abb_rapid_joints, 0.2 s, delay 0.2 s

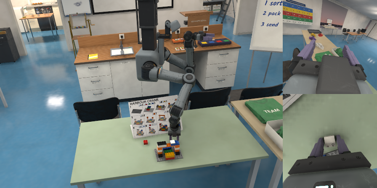R joints 86 -1 119 106 63 -11 -114, 305 -513 776, 0 0 -100, 99 17 0, 44. L joints 57 2 -18 132 4 -96 13, 518 127 1421, 99 -15 2, -15 -99 3, 94. Torso joints 387. Base. Camera 518 -1903 2014, -27 82 -50, 96 28 -6
T_ROB_R: MoveAbsJ [86.2,-0.6,118.6,106.5,63.4,-11.4,-113.8], vmax, fine, tool0;
T_ROB_R: g_MoveTo 43.7;
T_ROB_L: MoveAbsJ [56.8,2.2,-17.7,131.9,4.4,-96.1,13.1], vmax, fine, tool0;
T_ROB_L: g_MoveTo 94.0;
Set_torso [386.5];
Set_base [0.0,0.0,0.0];

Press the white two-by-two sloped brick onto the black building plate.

T_ROB_R: g_MoveTo 0.0;
Set_base [-0.1,0.0,0.0];
